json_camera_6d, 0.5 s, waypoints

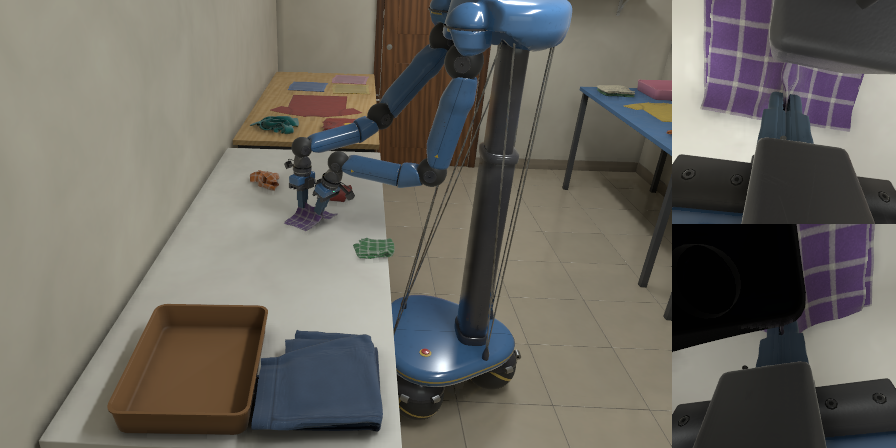R -126 -75 2127, -2 89 46, -64 34 -69, 3. L -61 -53 2079, -31 71 63, 63 -34 70, 4. Base. Camera 950, 2 -89 -45
{"right": {"position": [-0.126, -0.075, 2.127], "rotation": [0.771, 0.302, -0.560, -0.636, 0.342, -0.692], "gripper": 0.003}, "left": {"position": [-0.061, -0.053, 2.079], "rotation": [-0.708, -0.617, 0.344, 0.633, -0.338, 0.697], "gripper": 0.004}, "base": [0.000, 0.000, 0.000]}

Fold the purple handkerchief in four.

{"right": {"position": [-0.126, -0.083, 2.124], "rotation": [0.771, 0.302, -0.560, -0.636, 0.342, -0.691], "gripper": 0.002}, "left": {"position": [-0.061, -0.060, 2.075], "rotation": [-0.709, -0.615, 0.345, 0.633, -0.339, 0.696], "gripper": 0.006}, "base": [0.000, 0.000, 0.000]}
